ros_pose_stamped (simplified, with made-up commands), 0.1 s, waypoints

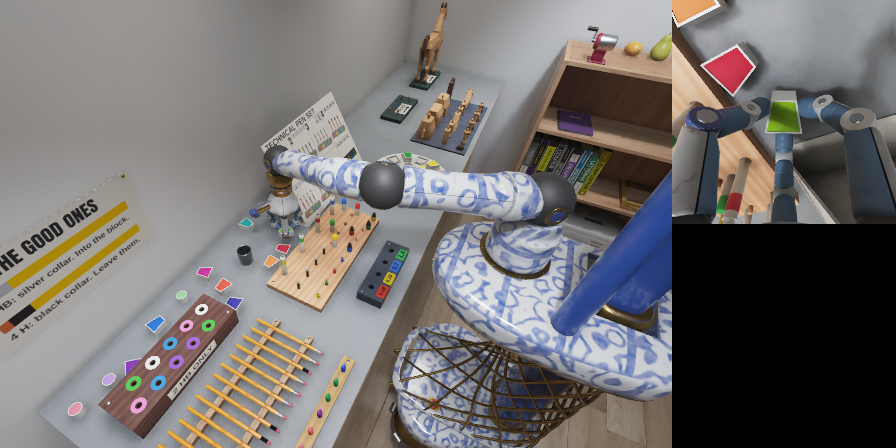R 664 97 38, 0 1 -100, 60 -80 0, 28, tips 0 -22 146, 18 11 147, -19 11 146. Base. Camera 178 704 822, 33 -63 -70, -88 -47 2
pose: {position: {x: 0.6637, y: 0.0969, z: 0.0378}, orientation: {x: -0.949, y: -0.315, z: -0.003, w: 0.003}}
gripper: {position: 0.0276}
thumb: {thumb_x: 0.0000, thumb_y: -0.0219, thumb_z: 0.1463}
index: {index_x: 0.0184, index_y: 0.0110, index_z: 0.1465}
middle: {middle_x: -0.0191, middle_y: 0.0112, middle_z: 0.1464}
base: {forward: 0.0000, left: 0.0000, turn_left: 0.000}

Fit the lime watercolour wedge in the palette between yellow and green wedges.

pose: {position: {x: 0.6574, y: 0.0856, z: 0.0789}, orientation: {x: -0.950, y: -0.313, z: -0.005, w: 0.003}}
gripper: {position: 0.0127}
thumb: {thumb_x: 0.0000, thumb_y: -0.0156, thumb_z: 0.1440}
index: {index_x: 0.0098, index_y: 0.0057, index_z: 0.1427}
middle: {middle_x: -0.0121, middle_y: 0.0072, middle_z: 0.1434}
base: {forward: -0.0001, left: 0.0000, turn_left: 0.000}
